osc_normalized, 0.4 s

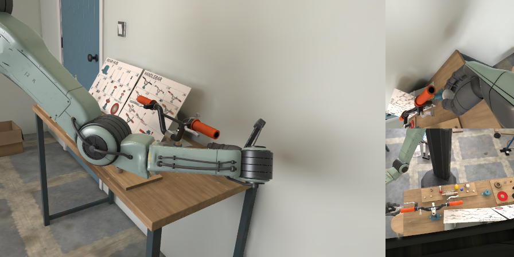R 674 49 157, -50 86 -8, 69 35 -64, 25, tips 19 32 149, 30 75 150, 8 76 150, -13 52 68. Base. Camera 458 -721 498, 16 93 -33, 99 -13 11

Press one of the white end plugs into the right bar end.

[0.157, 0.059, 0.170, 0.101, 0.351, -0.081, 0.83, 0.000, 0.000, 0.000, 0.000, 0.000, 0.000, 0.000, 0.000, 0.000, 0.000, 0.000, 0.000, 0.000, 0.000, 0.000]
